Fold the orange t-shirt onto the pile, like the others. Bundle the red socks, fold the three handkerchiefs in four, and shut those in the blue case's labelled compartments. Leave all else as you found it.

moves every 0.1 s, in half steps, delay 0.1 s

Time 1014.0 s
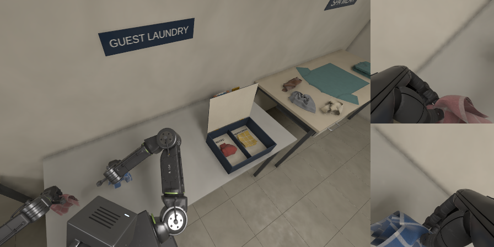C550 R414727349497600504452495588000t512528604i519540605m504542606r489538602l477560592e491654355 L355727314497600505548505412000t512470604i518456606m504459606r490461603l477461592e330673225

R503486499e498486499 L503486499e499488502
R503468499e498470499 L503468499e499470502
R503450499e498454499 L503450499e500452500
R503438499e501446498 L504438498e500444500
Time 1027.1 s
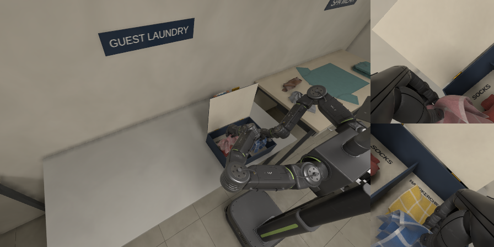C550 R647746426503600494453506588000t512528604i519540605m504542606r489538602l477560592e706657445 L582707403497600505547505412000t512470604i518456606m504459606r490461603l477461592e557654314

R487524530497500498500
R485522530
R485522530496500500500e503520502
R485520530e506524501
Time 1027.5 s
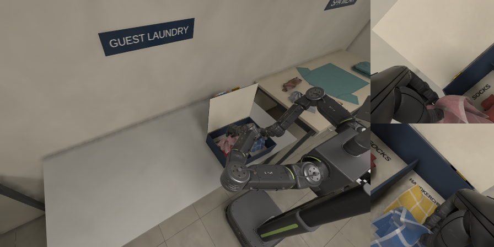C550 R644751432505600492453509588000t512528604i519540605m504542606r489538602l477560592e706661446 L582707403497600505547505412000t512470604i518456606m504459606r490461603l477461592e556654314

R486518529497500498500e512532503
R488516525e512532503
R492514521498500499500e511528502
R496510514
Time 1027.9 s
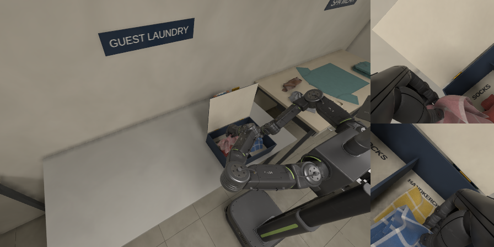C550 R641755437506599490453512587000t512528604i519540605m504542606r489538602l477560592e707666446 L582707403497600504547505412000t512470604i518456606m504459606r490461603l477461592e556654314

hold
hold
hold
hold
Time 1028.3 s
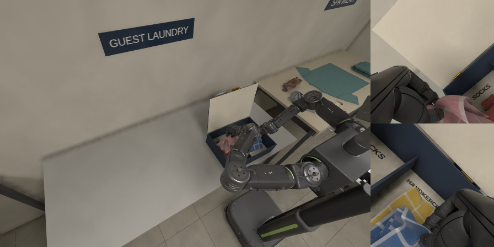C550 R640756438506599489453512587000t512528604i519540605m504542606r489538602l477560592e708667446 L582707403497600505547505412000t512470604i518456606m504459606r490461603l477461592e557654314

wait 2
R500502504
R497506510
R494510515
R492510518498500499500
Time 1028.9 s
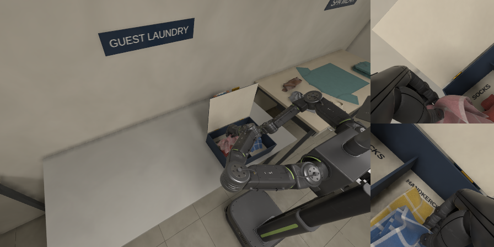C550 R640756439506599489453512587000t512528604i519540605m504542606r489538602l477560592e708668446 L582707403497600505547505412000t512470604i518456606m504459606r490461603l477461592e557654314

R490512522
R489514523
R489514523
R489514523499500502500
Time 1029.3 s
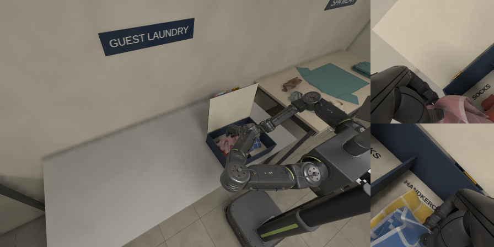C550 R638759443507599488453514587000t512528604i519540605m504542606r489538602l477560592e706670445 L582707403497600505547505412000t512470604i518456606m504459606r490461603l477461592e557654314

R489514523497500501500
R489516523
R490516522498500499500e487506495
R491514520e487506495
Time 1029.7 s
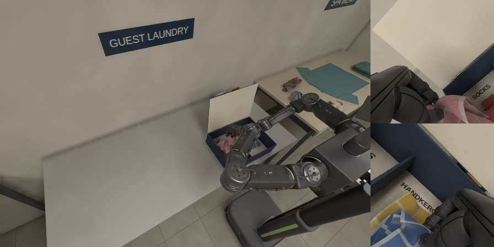C550 R635762447507599487453515587000t512528604i519540605m504542606r489538602l477560592e705672445 L582707403497600505547505412000t512470604i518456606m504459606r490461603l477461592e557654314

R492512518e487508495
R494510515500500500500e489508496
R497506510
hold
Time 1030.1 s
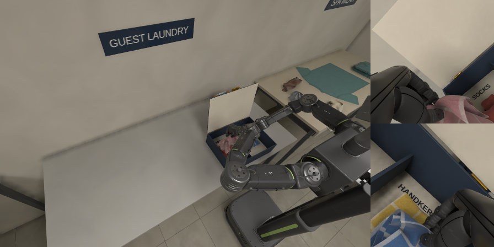C550 R634764450507599486453516587000t512528604i519540605m504542606r489538602l477560592e703673444 L582707403497600505547505412000t512470604i518456606m504459606r490461603l477461592e557654314

hold
hold
R500502504503500502500
R498506508507500504500t501506498i499500499m500503499r499506501l500501500
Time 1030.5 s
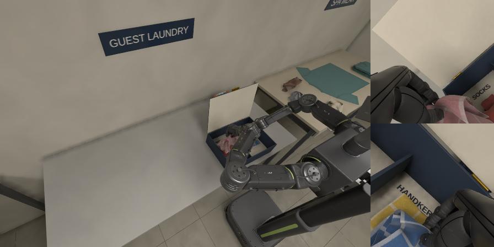C550 R633764451507599487453515587000t512528604i519540605m504542606r489538602l477560592e702673444 L582707403497600505547505412000t512470604i518456606m504459606r490461603l477461592e557654314

R495508513510500506500t501496499i500512501m499513500r499513501l500503500
R495508513514500508500t500489500i500521501m500519500r500523501l500504500
R495506513516500509500t500486501i500520500m500515500r500516500
R496504511516500509500t500490501i499513500m500511500l501502500
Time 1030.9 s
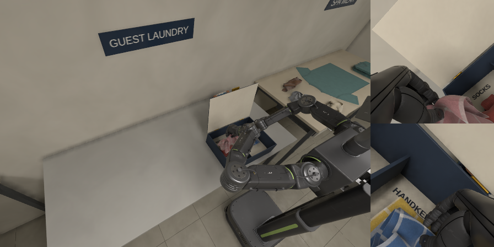C550 R632766454503600494453507588024t512521604i519557606m503558605r489557603l476563592e702675443 L582707403497600505547505412000t512470604i518456606m504459606r490461603l477461592e557654314

R497502510516500509500r501506499
R497500510514500508500m500502500l500501500
R499498506510500506500
hold
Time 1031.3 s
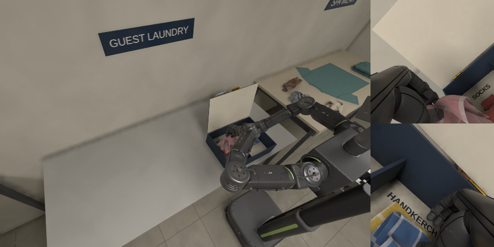C550 R631766456499600502452498588034t513516605i518562606m503562605r490562602l477564592e702677443 L582707403497600505547505412000t512470604i518456606m504459606r490461603l477461592e557654314

hold
hold
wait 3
R505478496
R506456494
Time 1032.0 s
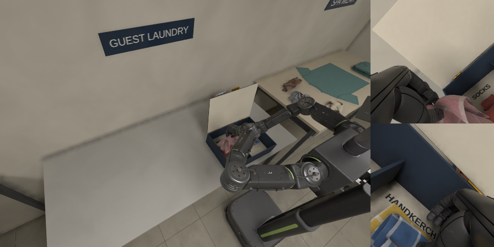C550 R631766456498600503453496588034t513516605i518562606m504562605r490563602l477565592e703677443 L582707403497600505547505412000t512470604i518456606m504459606r490461603l477461592e557654314

R509434492
R513422489 L505498499
R518414485 L507500500
R524412482 L509500501
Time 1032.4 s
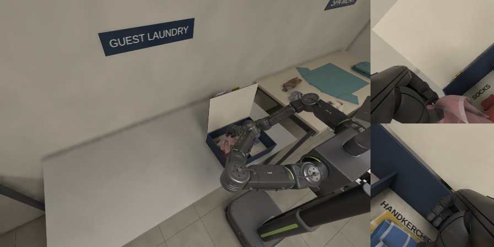C550 R632755455498600503453496588034t513516605i518562606m504562605r490563602l477565592e706671445 L582707403497600505547505412000t512470604i518456606m504459606r490461603l477461592e557654314

R533410480500500500500e537440512 L511500502
R538412478502500501500e537438508 L514500504
R544416479 L519500504
R551422483 L526502508
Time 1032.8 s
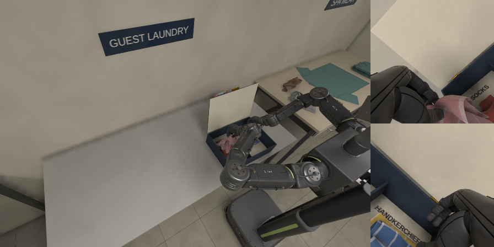C550 R638738451497600505453495588034t513516605i518562606m504562605r490563602l477565592e715659447 L584707403497600504547505412000t512470604i518456606m504459606r490461603l477461592e556653316

R561432491 L536504514
R572442500 L549506519
R581454508e585464496 L559508525
R589460514e591468490 L567508527
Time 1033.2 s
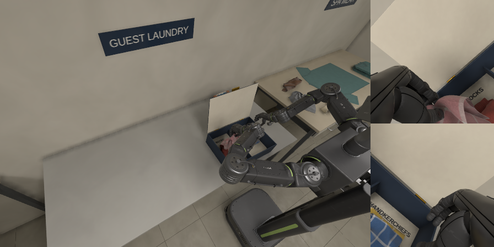C550 R647728450497600505453494588034t513516605i518562606m504562605r490563602l477565592e724653448 L590708406497600504547505412000t512470604i518456606m504459606r490461603l477461592e556652322

R592466516e599474485 L572508530e513478593
R595468516e604482480 L575510530501500498500e525464600
R595468516 L574510531e532452600
R594470517e614506467 L576510532e543446601
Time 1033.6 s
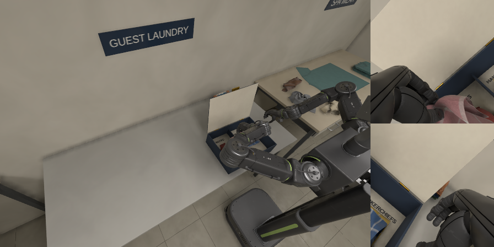C550 R665721453497600505453495588034t513516605i518562606m504562605r490563602l477565592e746648444 L604710412497600505547505412000t512470604i518456606m504459606r490461603l477461592e560646342

R593474519e616520459 L576512532e553450605
R592478521e616534452 L578514533e562456605
R593482524e611540444 L581516535e573458605
R591486527 L583516536e582460601
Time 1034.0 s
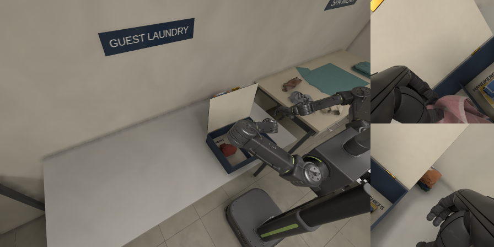C550 R681717457497600504453495588034t513516605i518562606m504562605r490563602l477565592e767652435 L617713418497600505547505412000t512470604i518456606m504459606r490461603l477461592e570638360

R590490529 L585518537e588468595
R590490529 L584518539e593472586
R585490529 L582520538e587490578
R580492526 L576518537e575506566
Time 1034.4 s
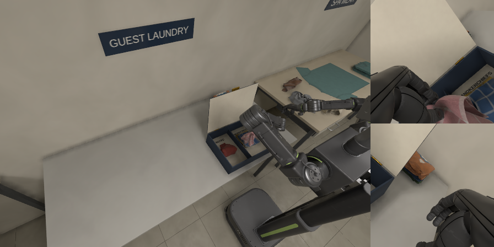C550 R696715461497600504453495588034t513516605i518562606m504562605r490563602l477565592e779657426 L630716425497600504547505412000t512470604i518456606m504459606r490461603l477461592e582633373

R570494522 L568516530
R556494519 L555512525
R535494511 L533508515
R516496505
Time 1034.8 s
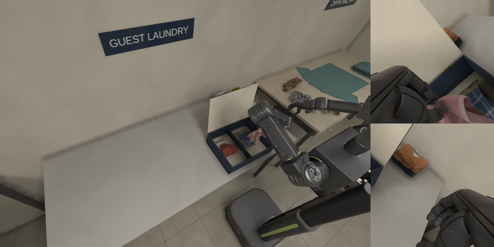C550 R708714466497600504453495588034t513516605i518562606m504562605r490563602l477565592e790663414 L643719431497600504547505412000t512470604i518456606m504459606r490461603l477461592e596635384

L503500499
R499498497
hold
hold
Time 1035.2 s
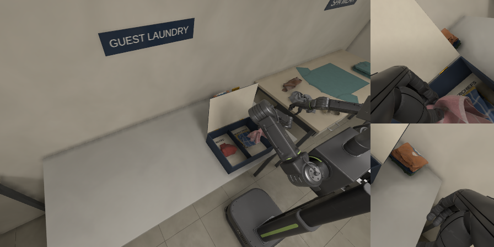C550 R709714466497600504453495588034t513516605i518562606m504562605r490563602l477565592e790663413 L643719431498600505547505412000t512470604i518456606m504459606r490461603l477461592e596636384

hold
R498498496 L498498496
R496498495 L496498495
hold
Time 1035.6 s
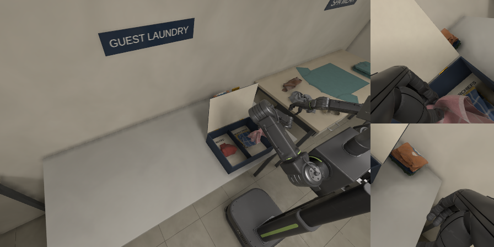C550 R709714466497600504453495588034t513516605i518562606m504562605r490563602l477565592e790663413 L643719431498600505547505412000t512470604i518456606m504459606r490461603l477461592e596636384

hold
hold
hold
hold
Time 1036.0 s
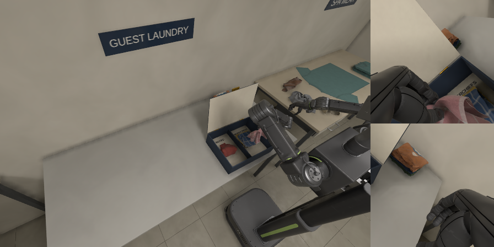C550 R709714466497600504453495588034t513516605i518562606m504562605r490563602l477565592e790663413 L643719431498600505547505412000t512470604i518456606m504459606r490461603l477461592e596636384

hold
hold
hold
L501506494
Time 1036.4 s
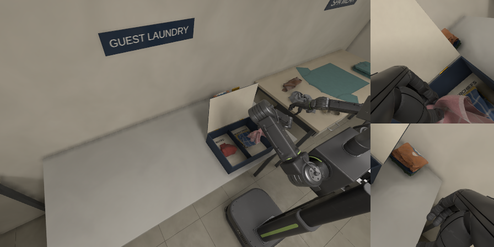C550 R709714466497600504453495588034t513516605i518562606m504562605r490563602l477565592e790663413 L643719431498600505547505412000t512470604i518456606m504459606r490461603l477461592e596636384

L504514489
L507524483498500499500
L511528481
L512530479497500498500
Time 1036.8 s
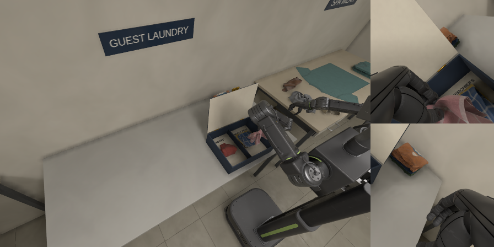C550 R709714466497600504453495588034t513516605i518562606m504562605r490563602l477565592e790663413 L644723429498600504547505412000t512470604i518456606m504459606r490461603l477461592e596638385

L512532479e511518513
L510534478497500498500e515518513
L510534478497500498500e515520513
L510534478497500498500
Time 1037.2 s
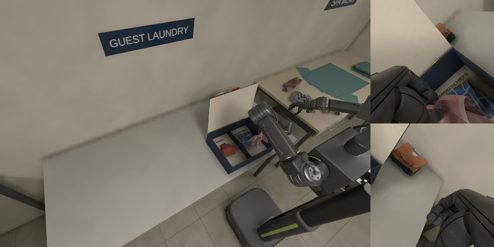C550 R709714466497600504453495588034t513516605i518562606m504562605r490563602l477565592e790663413 L646729426499600502547502412000t512470604i518456606m504459606r490461603l477461592e598641388

L509536480495500497500
L508536482495500497500
L507536483495500497500
L505536487495500497500
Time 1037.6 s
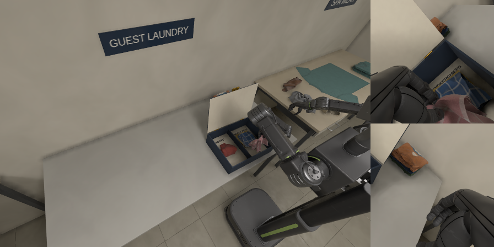C550 R709714466497600504453495588034t513516605i518562606m504562605r490563602l477565592e790663413 L648735423500600499547499412000t512470604i518456606m504459606r490461603l477461592e599645389

L503536490495500497500
L499536497495500497500
L495534504495500497500
L491532511e502520504
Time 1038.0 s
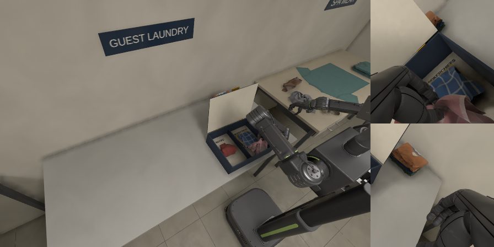C550 R709714466497600504453495588034t513516605i518562606m504562605r490563602l477565592e790663413 L648742422502600495547495412000t512470604i518456606m504459606r490461603l477461592e599652390

L487530518497500498500
L485528521497500498500e489526498
L483524525e482538494
L481520528497500498500e477536491
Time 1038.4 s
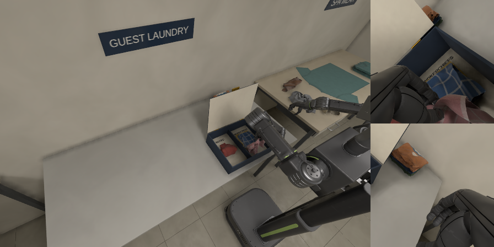C550 R709714466497600504453495588034t513516605i518562606m504562605r490563602l477565592e790663413 L647747425503600493547493412000t512470604i518456606m504459606r490461603l477461592e599654391

L480518530e482538492
L481516533498500496500e478542487
L482516531e476544486
L480516530498500496500e479548485
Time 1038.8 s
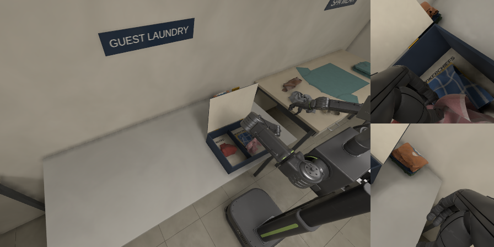C550 R709714466497600504453495588034t513516605i518562606m504562605r490563602l477565592e790663413 L644750431504599491547490412000t512470604i518456606m504459606r490461603l477461592e595661389

L481514528498500499500
L483512525498500499500
L486510520
L491506511
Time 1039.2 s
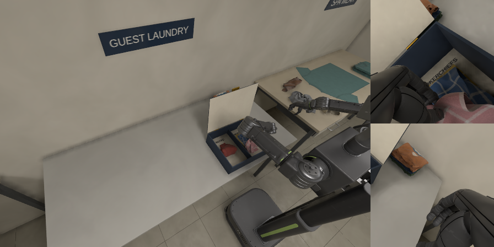C550 R709714466497600504453495588034t513516605i518562606m504562605r490563602l477565592e790663413 L641753437505599489547488412000t512470604i518456606m504459606r490461603l477461592e593667387

hold
hold
hold
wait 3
L498502503
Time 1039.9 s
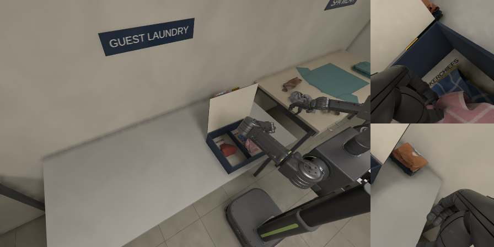C550 R709714466497600504453495588034t513516605i518562606m504562605r490563602l477565592e790663413 L640754438505599489547488412000t512470604i518456606m504459606r490461603l477461592e593668387

L495504509e498518496
L492508514498500499500e499524497
L488510516e498524496
L486512520e501520498
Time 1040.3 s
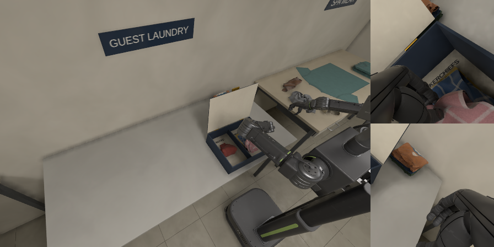C550 R709714466497600504453495588034t513516605i518562606m504562605r490563602l477565592e790663413 L639755440506599489547487413000t512470604i518456606m504459606r490461603l477461592e592670387

L485512521
L485512521498500499500
L485514521e504522498
L485512521e504526498
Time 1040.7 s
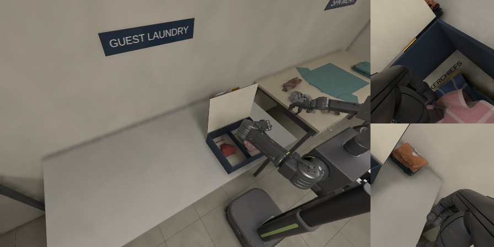C550 R709714466497600504453495588034t513516605i518562606m504562605r490563602l477565592e790663413 L636757445506599487547486413000t512470604i518456606m504459606r490461603l477461592e593674387

L485514521501500498500e501530494
L486514520
L486512520498500499500
L488510516
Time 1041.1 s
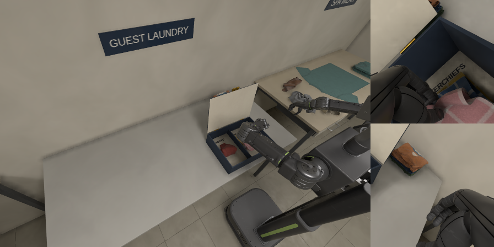C550 R709714466497600504453495588034t513516605i518562606m504562605r490563602l477565592e790663413 L634760448507599487547485413000t512470604i518456606m504459606r490461603l477461592e593678386

L492508514
L496506507
hold
hold
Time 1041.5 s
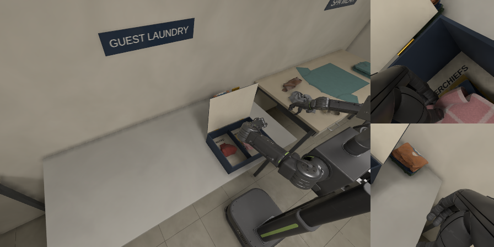C550 R709714466497600504453495588034t513516605i518562606m504562605r490563602l477565592e790663413 L633761451507599486546484413000t512470604i518456606m504459606r490461603l477461592e595679386

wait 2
L502488492503500499500
L504476486506500501500
L508466479507500504500
L510460476510500506500
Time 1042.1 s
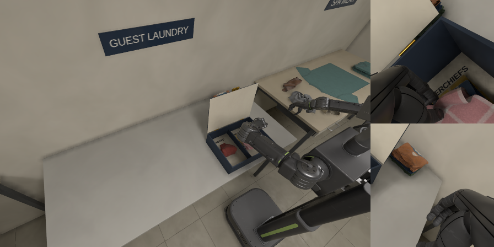C550 R709714466497600504453495588034t513516605i518562606m504562605r490563602l477565592e790663413 L634759450506599488547487413000t512470604i518456606m504459606r490461603l477461592e593677386

L512456475510500506500
L513452473512500507500e488472497
L511450477512500507500e489470498
L510448478514500508500e493468500
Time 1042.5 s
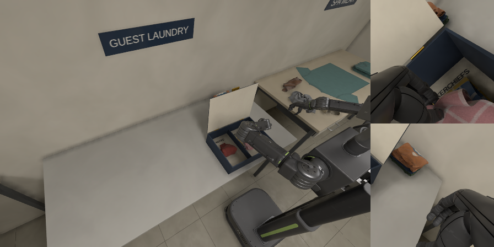C550 R709714466497600504453495588034t513516605i518562606m504562605r490563602l477565592e790663413 L635753446503600494547493412000t512470604i518456606m504459606r490461603l477461592e591674385

L508446482516500509500
L507446483517500510500
L504446489517500510500
L501448494517500510500e503460506
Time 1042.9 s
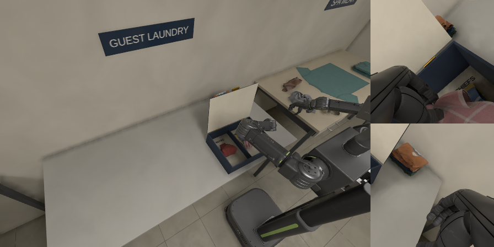C550 R709714466497600504453495588034t513516605i518562606m504562605r490563602l477565592e790663413 L637742443497600505547506412000t512470604i518456606m504459606r490461603l477461592e589668385

Re499500502 L496450502523500511500e512452511
L492456509527500513500e516456512
L491460516532500516500e518462513
Re499496502 L489468519531500518500e533458519
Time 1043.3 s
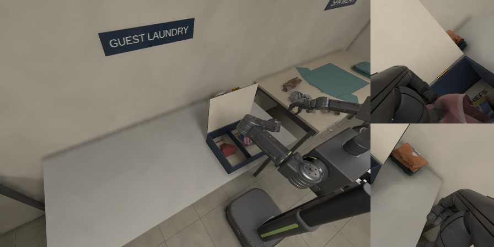C550 R709714466497600504453495588034t513516605i518562606m504562605r490563602l477565592e790663413 L636734445490598519546522414000t512470604i518456606m504459606r490461603l477461592e591660386

L488470521528498516500e539452520
L486476520522498513500e538456518
L490482513
hold
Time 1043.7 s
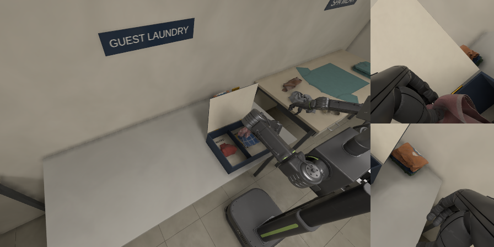C550 R709714466497600504453495588034t513516605i518562606m504562605r490563602l477565592e790663413 L634729449482592534544538419000t512470604i518456606m504459606r490461603l477461592e596654389

hold
hold
L499498497
hold
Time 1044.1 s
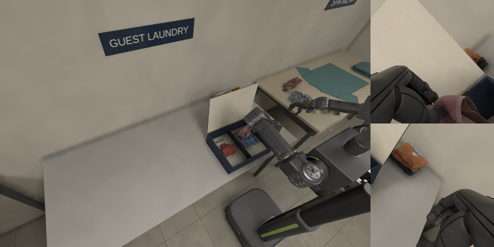C550 R709714466497600504453495588034t513516605i518562606m504562605r490563602l477565592e790663413 L633728450481591536544541420000t512470604i518456606m504459606r490461603l477461592e597653389

hold
hold
hold
hold
